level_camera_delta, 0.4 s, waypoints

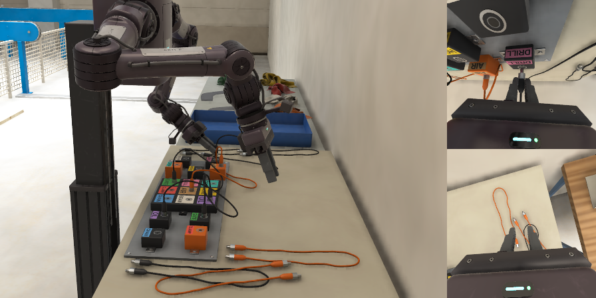R 121 419 1120, 36 93 -8, -23 0 -97, 25. L -25 597 1861, 77 58 -24, 32 -2 95, 13. Base. Camera 670, 1 31 95, 100 -2 0

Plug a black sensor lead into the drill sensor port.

R501500500 L499509500500500500487 B500500500
